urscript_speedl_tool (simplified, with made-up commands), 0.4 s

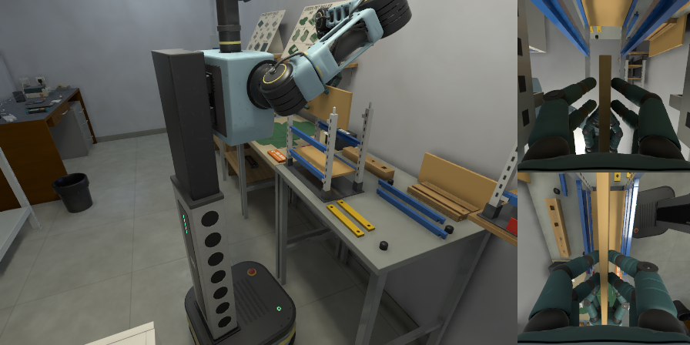R 238 204 1007, 6 100 2, -93 6 -35, 3, tips 19 -8 130, 19 10 131, -19 11 131, -19 -8 130. L 204 271 1092, 33 34 -88, 94 1 35, 18, tips 18 17 131, 19 -18 131, -19 -19 131, -19 19 131. Base. Camera 1350, -2 47 88, 100 3 0

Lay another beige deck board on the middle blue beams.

right: speedl(in_tool([0.000, 0.000, 0.000, 0.00, 0.00, 0.00]), a=5)
right: rq_move(255)
right: set_thumb([0.000, 0.000, 0.000])
right: set_index([0.000, 0.000, 0.000])
right: set_middle([0.000, 0.000, 0.000])
right: set_ring([0.000, 0.000, 0.000])
left: speedl(in_tool([0.000, 0.000, 0.000, 0.00, 0.00, 0.00]), a=5)
left: rq_move(255)
left: set_thumb([0.000, -0.014, -0.002])
left: set_index([0.000, 0.017, -0.001])
left: set_middle([0.000, 0.015, 0.000])
left: set_ring([0.000, -0.015, 0.000])
set_base([0.000, 0.000, 0.000])
